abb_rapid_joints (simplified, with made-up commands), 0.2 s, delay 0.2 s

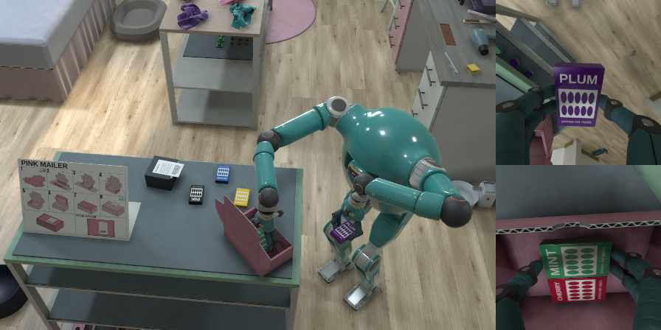R joints 104 35 -66 70 78 -90 -33, 612 -43 878, 12 0 -99, 1 100 0, 93, tips 0 -58 145, 12 52 147, -12 52 147. L joints 145 77 -105 135 103 -71 -7, 390 160 977, 18 -1 -98, -1 100 -1, 51, tips 0 33 145, 12 -35 146, -12 -34 147. Torso joints 409. Base. Camera 1316 801 2467, -41 -55 -73, -80 60 0
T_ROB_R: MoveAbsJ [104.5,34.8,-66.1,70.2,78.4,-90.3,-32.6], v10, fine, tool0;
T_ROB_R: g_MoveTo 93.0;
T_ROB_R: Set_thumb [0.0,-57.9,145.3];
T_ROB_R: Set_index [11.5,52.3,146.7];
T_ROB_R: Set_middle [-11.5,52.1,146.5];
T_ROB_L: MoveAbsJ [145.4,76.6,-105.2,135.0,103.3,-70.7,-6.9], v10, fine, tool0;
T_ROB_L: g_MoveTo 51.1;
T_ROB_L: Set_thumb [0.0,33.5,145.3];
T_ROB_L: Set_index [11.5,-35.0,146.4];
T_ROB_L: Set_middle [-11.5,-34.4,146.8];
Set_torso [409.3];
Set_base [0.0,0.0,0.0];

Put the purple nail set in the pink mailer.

T_ROB_R: MoveAbsJ [110.7,39.6,-62.7,73.0,84.4,-96.5,-32.9], v300, fine, tool0;
T_ROB_R: g_MoveTo 101.5;
T_ROB_R: Set_thumb [0.0,-60.5,145.3];
T_ROB_R: Set_index [11.5,58.1,146.6];
T_ROB_R: Set_middle [-11.5,58.9,146.5];
T_ROB_L: MoveAbsJ [141.3,61.5,-103.5,116.3,105.9,-69.8,-11.4], v400, fine, tool0;
T_ROB_L: g_MoveTo 36.5;
T_ROB_L: Set_thumb [0.0,23.6,143.4];
T_ROB_L: Set_index [11.5,-29.0,145.9];
T_ROB_L: Set_middle [-11.5,-24.9,145.3];
Set_base [0.1,0.1,0.0];
